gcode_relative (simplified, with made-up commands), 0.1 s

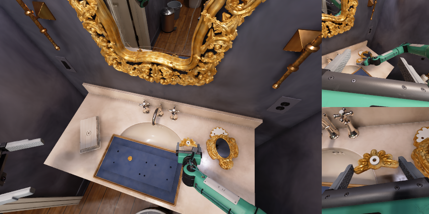R 604 -378 89, 78 -17 -60, -22 -98 -1, 103. L 480 63 594, 17 -96 -22, -97 -20 13, 110. Camera 381 -262 947, 50 1 -86, -12 -99 -8

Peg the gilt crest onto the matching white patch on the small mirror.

T1 G91 G1 X6.7 Y-22.2 Z0.6 A0.0 B0.1 C1.3 S93.5
T2 G91 G1 X0.0 Y-0.4 Z0.0
